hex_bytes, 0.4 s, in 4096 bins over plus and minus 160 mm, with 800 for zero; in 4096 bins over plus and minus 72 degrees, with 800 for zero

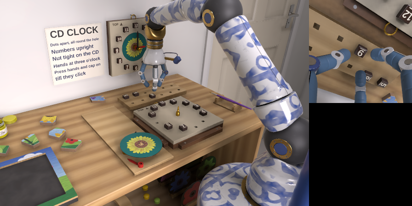R 8 418 957, 0 100 -1, -81 -1 -59, 35, tips 0 -26 146, 22 13 147, -22 13 146. Base. Camera 489, 1 46 89, 100 -3 0

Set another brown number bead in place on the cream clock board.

8027FB87180680380DC09800800800800800800800800800800800800
